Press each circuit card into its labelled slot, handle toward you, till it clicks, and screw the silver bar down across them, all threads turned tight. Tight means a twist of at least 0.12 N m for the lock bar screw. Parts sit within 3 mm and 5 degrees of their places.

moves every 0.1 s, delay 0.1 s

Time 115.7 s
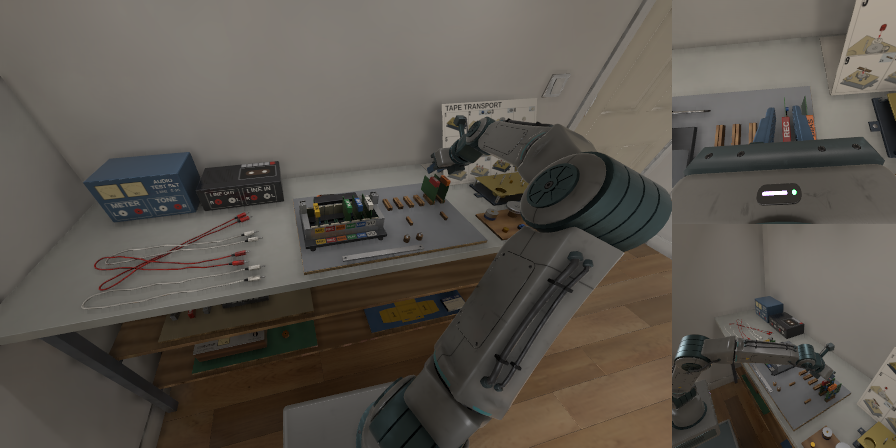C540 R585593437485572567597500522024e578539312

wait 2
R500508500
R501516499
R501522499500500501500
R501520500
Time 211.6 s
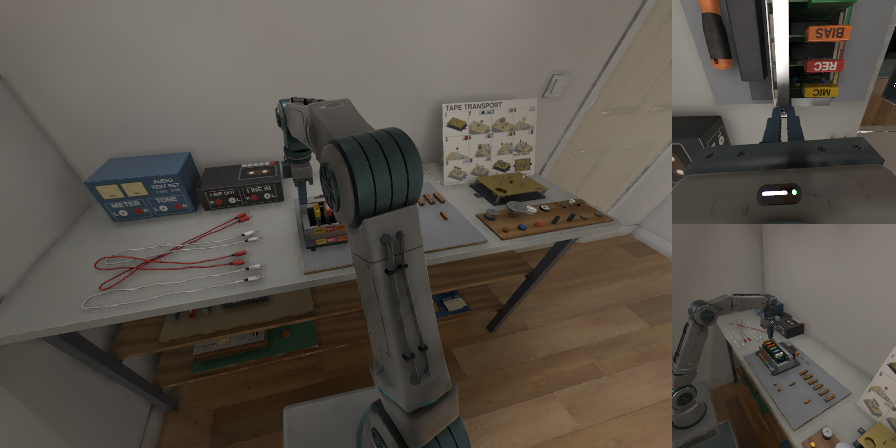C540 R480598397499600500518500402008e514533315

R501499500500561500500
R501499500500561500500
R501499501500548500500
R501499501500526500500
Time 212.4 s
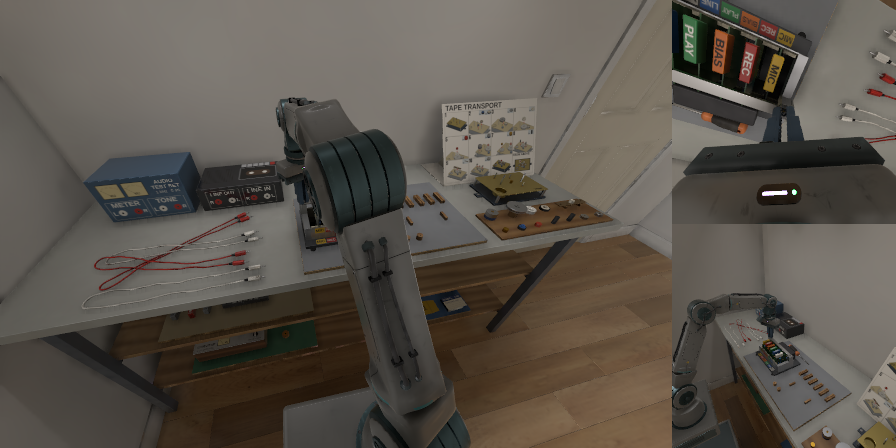C540 R480598397499600500422499437007e510533314

hold
hold
hold
hold
hold
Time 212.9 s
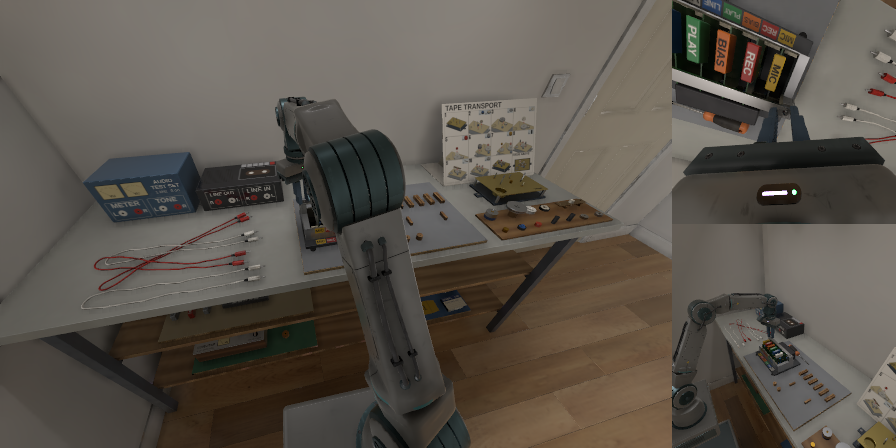C540 R480598397500600500422500437017e509533314

R500499500
R500497500
R500493500
R500491500500498500500
R501488501500490499500
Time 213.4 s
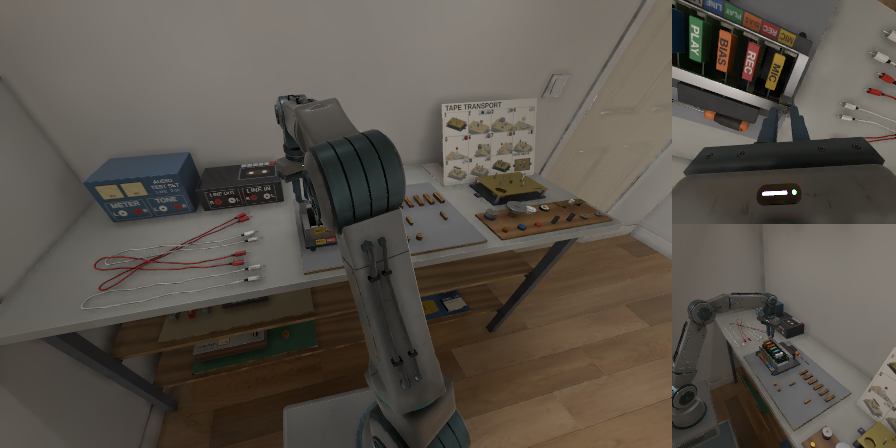C540 R480596397500600500422500437017e509533314

R502486502501479496500
R505488508500464493500
R507491514499452490526
R509497520497445489500
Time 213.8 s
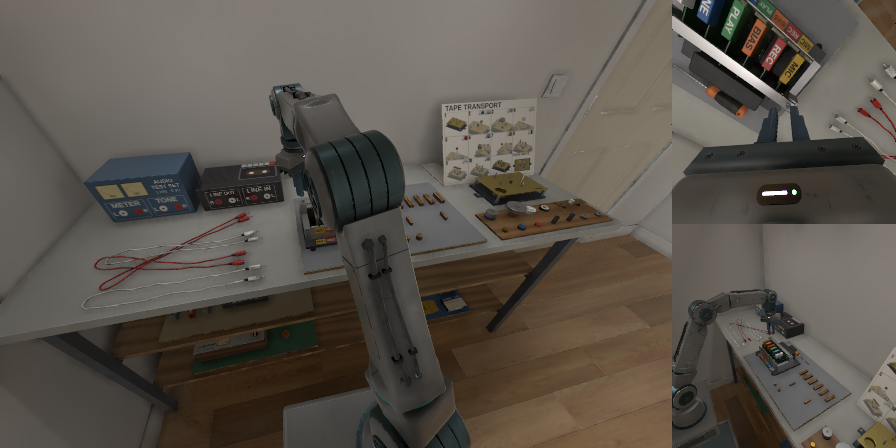C540 R482591400508600502458505409029e509535316

R509499521495444488500
R510501521493444488500
R510502522491445487500
R511502521489445487500
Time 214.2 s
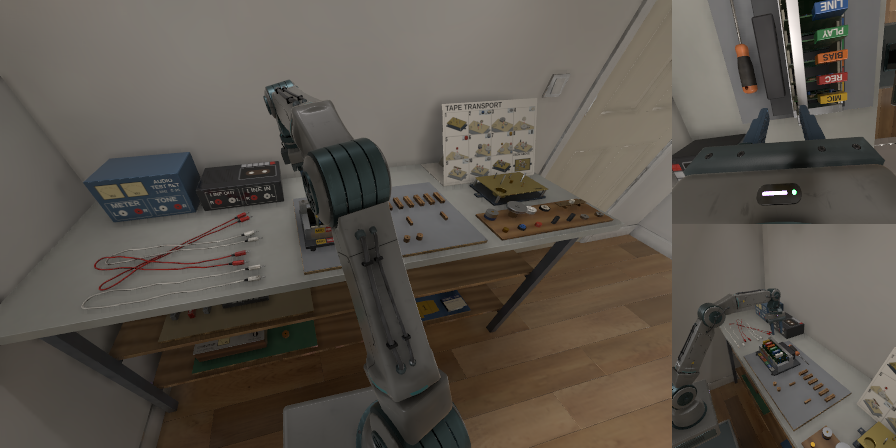C540 R485591408520598505525500403043e508538322

R510503521487446486500
R510504521486446486500
R509506520484447486500
R509508518481448485500
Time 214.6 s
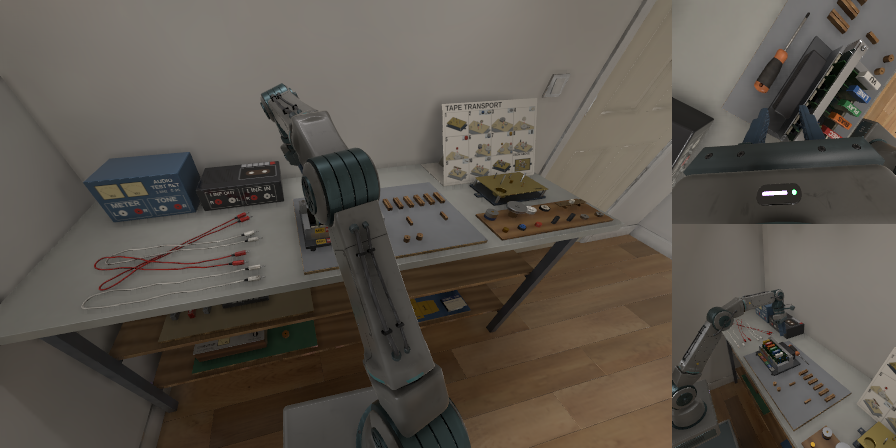C540 R490593417535593508585472456043e506546332

R508511517479449484500
R507514516478449484500
R508515515476450484500
R507515513474452484500
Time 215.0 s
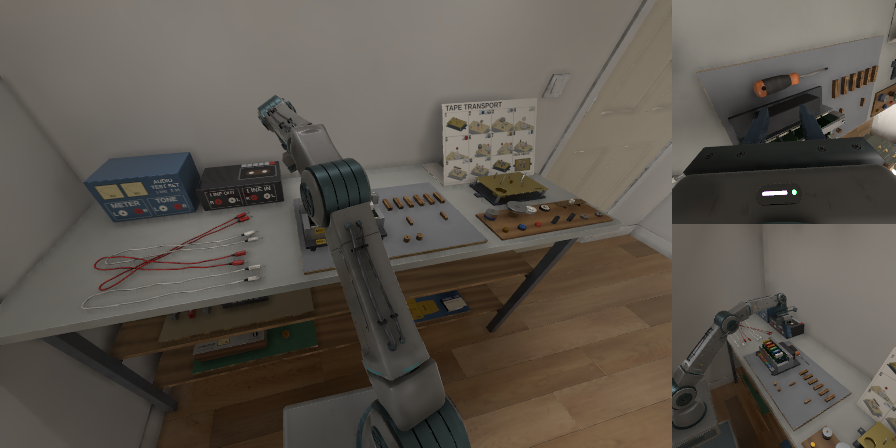C540 R493597423547588511585452521043e504552337

R505516511472453483500e498515512
R505515508471454483500
R505514506469455483500
R504511505467456482500
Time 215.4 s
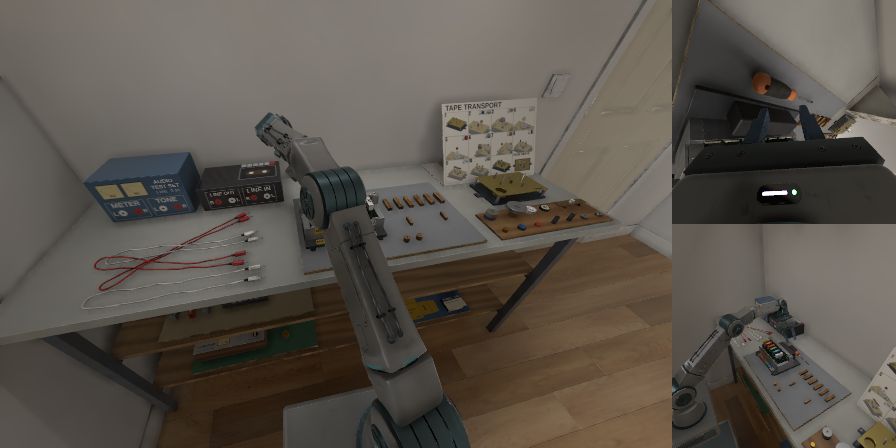C540 R495604427560579513531462587043e503558343

R503508504467459482500
R502505503473467485500
R501503502480477490500
R501501501489488495500
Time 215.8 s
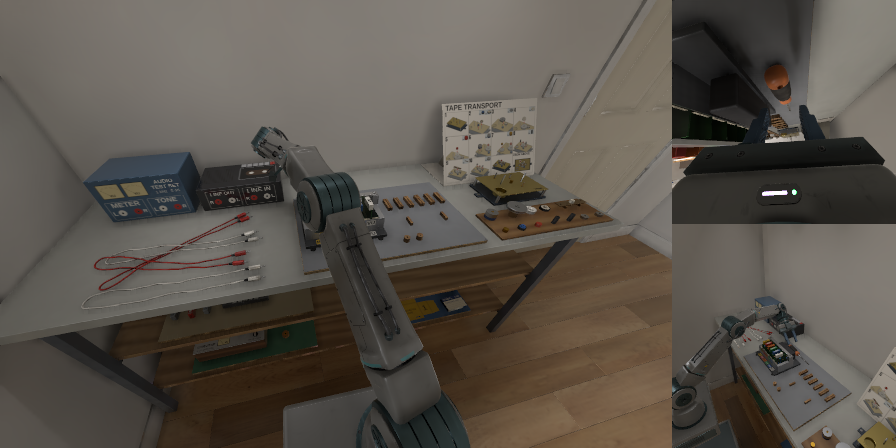C540 R496607429569571515481497598043e501561344

hold
hold
R500500500500500500500
hold
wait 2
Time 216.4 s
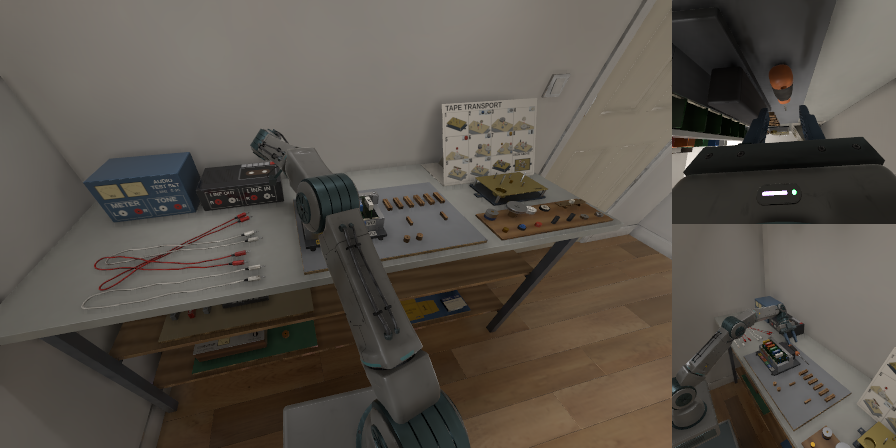C540 R496607429570570515478501597043e501562344

R503509500
R505518500501500500500
R506524501501501500500
R504523501
R503521501
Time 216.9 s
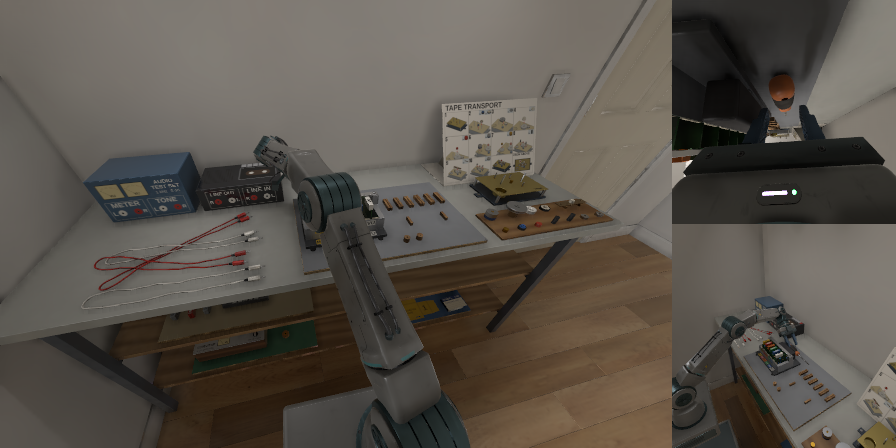C540 R498612429570570516478500598043e502561344

R501516500
R500509500
R500504500
hold
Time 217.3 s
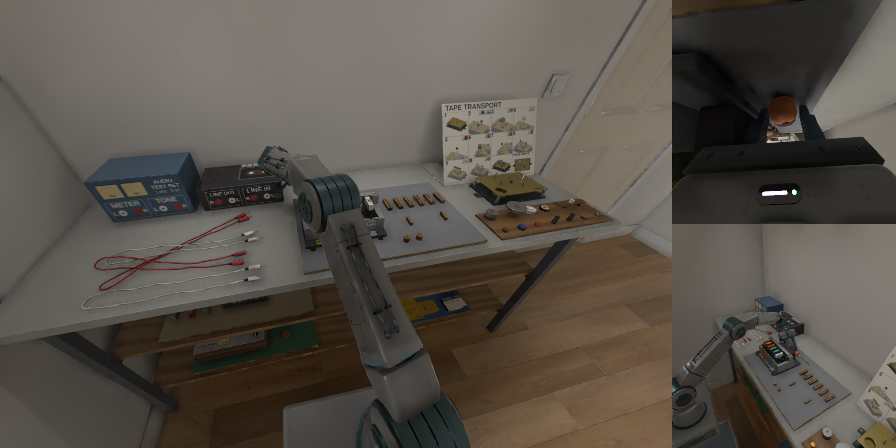C540 R498619429570570515478500598043e502563345

R500499499500500500460
R500499500500500500460
R500500500500500500460
hold
